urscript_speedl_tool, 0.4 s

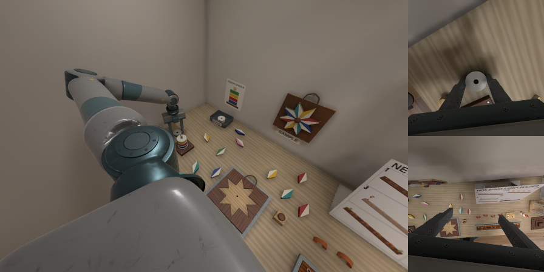R 599 130 221, 0 100 0, 51 0 -86, 128. L -177 641 637, 0 100 0, 91 0 41, 58. Base. Head 60 46. Camera 657, 0 73 69, 100 0 0

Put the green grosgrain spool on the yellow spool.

speedl(in_tool([0.000, 0.000, 0.000, 0.00, 0.00, 0.00]), a=5) # right
rq_move(0) # right
speedl(in_tool([0.001, 0.002, -0.007, 0.00, 0.00, 0.00]), a=5) # left
rq_move(150) # left
set_base([0.000, 0.000, 0.000])
set_head([0.00, 0.00])
